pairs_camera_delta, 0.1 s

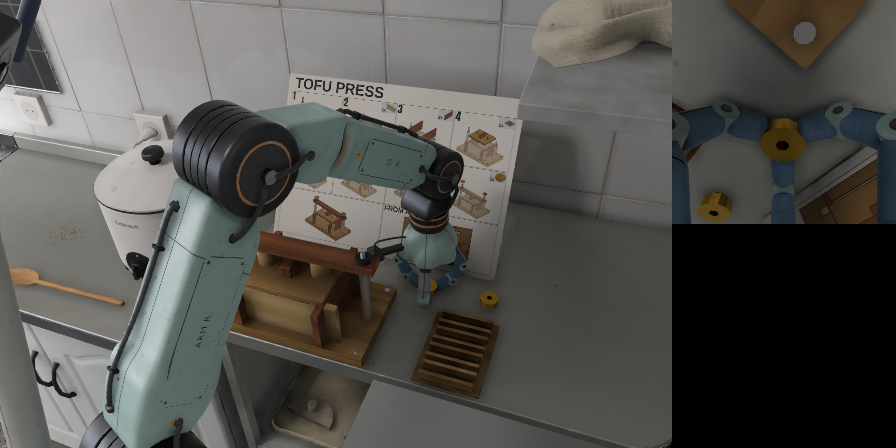R 155 113 1075, 8 77 63, 23 -63 74, 24, tips 0 -22 131, 17 10 131, -17 9 131. Base. Camera 774, -9 -78 -63

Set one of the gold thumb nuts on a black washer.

position x=-1 y=-10 z=-7 rotation rx=+0.6 ry=+0.2 rz=-0.3 grip=-15 thumb thumb_x=+0 thumb_y=+4 thumb_z=-1 index index_x=-6 index_y=-3 index_z=-2 middle middle_x=+6 middle_y=-3 middle_z=-2 | base forward=+0 left=+0 turn_left=+0.0
